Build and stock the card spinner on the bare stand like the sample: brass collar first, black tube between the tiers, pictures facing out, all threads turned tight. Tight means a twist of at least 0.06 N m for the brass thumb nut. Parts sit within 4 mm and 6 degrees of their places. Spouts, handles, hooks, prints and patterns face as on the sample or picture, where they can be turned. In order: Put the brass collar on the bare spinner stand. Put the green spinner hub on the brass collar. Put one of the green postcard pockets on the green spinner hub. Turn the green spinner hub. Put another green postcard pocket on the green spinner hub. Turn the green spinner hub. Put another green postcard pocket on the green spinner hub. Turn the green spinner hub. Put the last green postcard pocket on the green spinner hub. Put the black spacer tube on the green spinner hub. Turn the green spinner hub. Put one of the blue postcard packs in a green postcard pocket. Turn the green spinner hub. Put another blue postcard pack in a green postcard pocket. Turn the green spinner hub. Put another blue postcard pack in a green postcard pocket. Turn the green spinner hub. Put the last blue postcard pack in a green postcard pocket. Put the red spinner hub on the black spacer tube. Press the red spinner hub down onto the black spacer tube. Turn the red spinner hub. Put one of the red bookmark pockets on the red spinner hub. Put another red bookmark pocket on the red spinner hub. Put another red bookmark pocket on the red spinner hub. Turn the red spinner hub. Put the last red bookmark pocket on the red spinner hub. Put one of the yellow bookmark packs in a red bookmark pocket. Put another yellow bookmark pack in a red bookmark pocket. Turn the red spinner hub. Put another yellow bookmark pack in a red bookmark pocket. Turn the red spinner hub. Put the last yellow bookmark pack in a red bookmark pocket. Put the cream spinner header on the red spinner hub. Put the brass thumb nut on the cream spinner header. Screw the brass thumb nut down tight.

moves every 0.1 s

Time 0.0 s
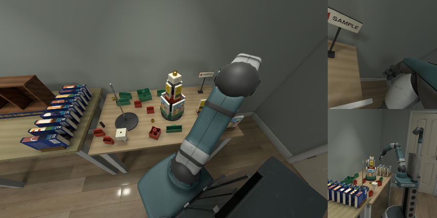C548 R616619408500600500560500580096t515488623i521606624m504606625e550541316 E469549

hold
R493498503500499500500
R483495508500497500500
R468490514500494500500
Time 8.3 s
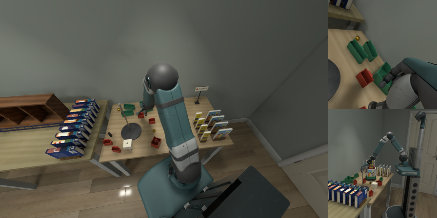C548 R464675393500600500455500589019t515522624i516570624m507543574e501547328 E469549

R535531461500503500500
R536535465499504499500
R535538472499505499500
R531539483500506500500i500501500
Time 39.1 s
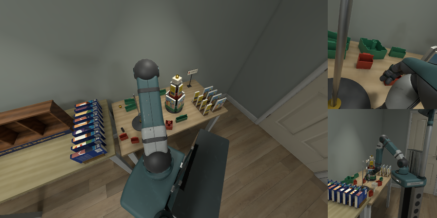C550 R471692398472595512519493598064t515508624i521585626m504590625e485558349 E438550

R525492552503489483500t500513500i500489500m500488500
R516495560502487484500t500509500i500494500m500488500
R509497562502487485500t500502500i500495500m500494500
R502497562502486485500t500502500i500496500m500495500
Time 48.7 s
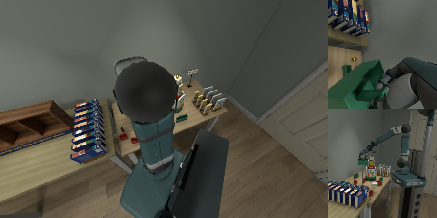C550 R448621390526590536416502554014t515531624i522559624m504561625e495530289 E438550

R500552499
R500553500
R500553500
R500553499
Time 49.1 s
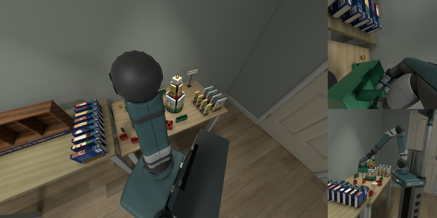C550 R448643391526590536416502554014t515531624i522559624m504561625e488532303 E438550

R500553499t502522492i498489496m501490494
R500553500
R500553499
R500553499
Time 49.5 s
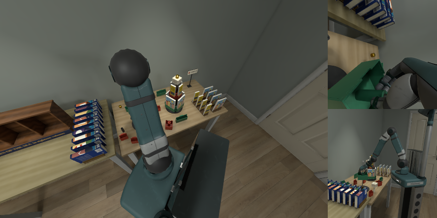C550 R448666390526590536416502554014t516531624i520559624m505561624e479539321 E438550

R500550499
R500546499
R500536499
R500526499
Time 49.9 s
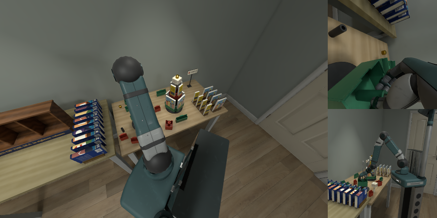C550 R448685390526590536416502554014t516531624i520559625m505561624e471551337 E438550

R500516499
R500511499
R500505500
hold
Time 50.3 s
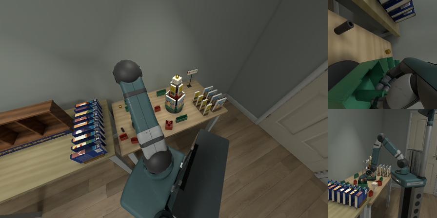C550 R448691390526590536416502554014t515531624i520559624m505561624e469555341 E438550

R500499500
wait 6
Rt501511497i500494498m500495498
Rt499500500i500499500m500499500
R499499500t500498500i500502500m500502500
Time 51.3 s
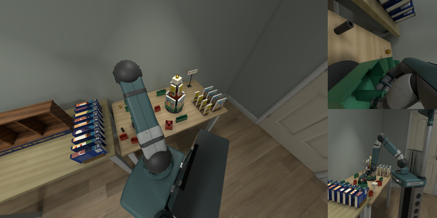C550 R448691390526590536416502554016t515529624i521559625m505562625e469555341 E438550

Rt500497500i500504500m500504500
R500499500t500491500i500512500m500511500
R500498499t500485500i500517501m500515501
R496490494500499500500t500489500
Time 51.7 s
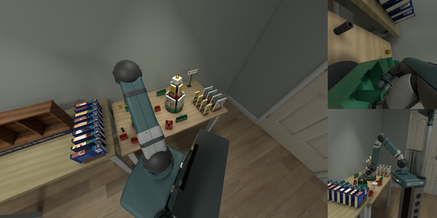C550 R448690390526590536416502554037t515520625i521571625m505573625e469555341 E438550

R490481488500496500500t500495500m499506500
R480474484499492498500
R470474485497489496500
R465488496495488494500i501500500
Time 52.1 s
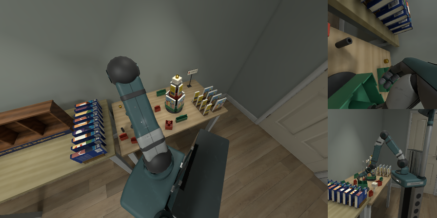C550 R440681385524590537411505545048t515515624i521578626m504578625e469547331 E438550

R467505507494490493500
R482519512495495494500
R499525510
R508524507500502499500
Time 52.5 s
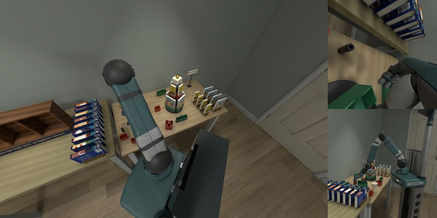C550 R433687388529590534408515537048t515515625i521578626m504578625e464552335 E438550

R508520506500502500500
R505512500499499498500
R503504494498496496500
R502498491498494494500
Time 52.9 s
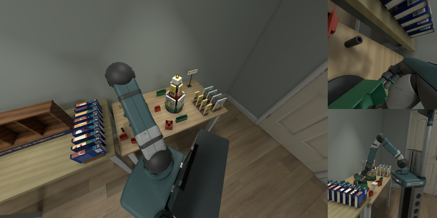C550 R436692388531589533408519536048t515515625i521578626m504578625e463556338 E438550

R501497491497492494500
R501498491497492493500
R501499492497492493500
R502499492497492493500
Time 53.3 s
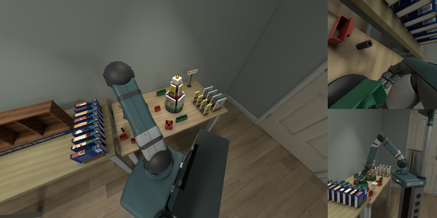C550 R436691385536587533407529524048t515515625i521578626m504578625e463554336 E438550

R502498492496492493500
R502498493496493494500
R501497494497494495500
R496491494499495497500
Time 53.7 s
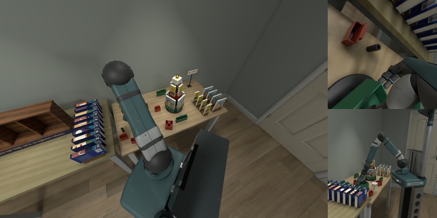C550 R437691382540585533408538513048t515515625i521578626m504578625e463553335 E438550

R491485493500496499500
R490483493500497500500
R493485495500498500500
R496491497
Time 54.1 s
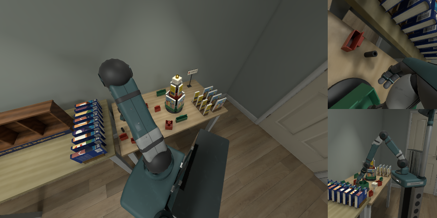C550 R434684379539585535408538508048t515515625i521578626m504578625e464549330 E438550

hold
hold
hold
R495494510500501501500t500512500i500488500m500488500
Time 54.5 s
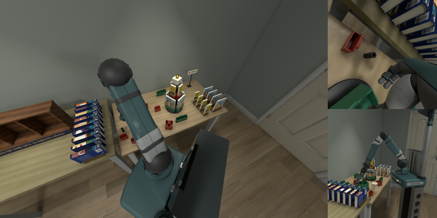C550 R434683379539585535408538508047t515515625i521577626m504578625e464548329 E438550

R490486522501503501500
R486477536502505503500t500510500i500494500m500493500
R484471547503507504500i500497500m500496500
R487468555503509505500t501502499i500496499m500499500
